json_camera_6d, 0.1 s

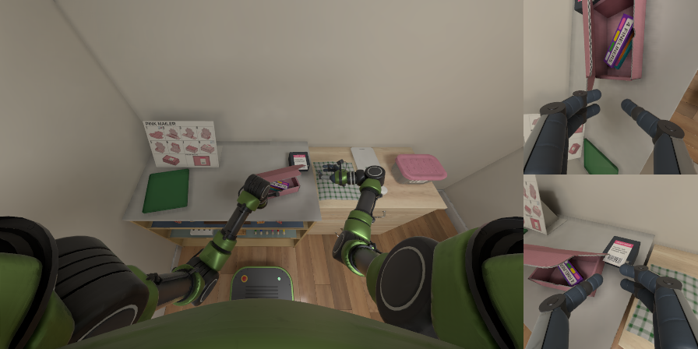R 314 -21 902, -44 -28 85, 85 -42 31, 23, tips 0 -19 144, 12 21 146, -12 20 146. L -11 83 853, -1 -14 99, 11 98 14, 28, tips 0 23 145, 12 -22 147, -12 -22 147. Base. Head 0 57. Camera 1824, 0 -54 -84
{"right": {"position": [0.314, -0.021, 0.902], "rotation": [-0.274, -0.864, -0.423, 0.853, -0.421, 0.307], "gripper": 0.023, "thumb": [0.000, -0.019, 0.144], "index": [0.012, 0.021, 0.146], "middle": [-0.012, 0.020, 0.146]}, "left": {"position": [-0.011, 0.083, 0.853], "rotation": [0.993, -0.114, -0.005, 0.114, 0.984, 0.137], "gripper": 0.028, "thumb": [0.000, 0.023, 0.145], "index": [0.012, -0.022, 0.147], "middle": [-0.012, -0.022, 0.147]}, "base": [0.000, 0.000, 0.000], "head": [0.001, 1.000]}

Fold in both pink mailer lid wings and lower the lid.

{"right": {"position": [0.308, -0.033, 0.918], "rotation": [-0.622, -0.606, -0.496, 0.651, -0.752, 0.102], "gripper": 0.028, "thumb": [0.000, -0.023, 0.145], "index": [0.012, 0.022, 0.147], "middle": [-0.012, 0.022, 0.147]}, "left": {"position": [-0.041, 0.060, 0.870], "rotation": [0.994, -0.081, -0.067, 0.090, 0.986, 0.139], "gripper": 0.028, "thumb": [0.000, 0.023, 0.145], "index": [0.012, -0.021, 0.146], "middle": [-0.012, -0.021, 0.147]}, "base": [0.000, 0.000, 0.000], "head": [0.003, 1.000]}
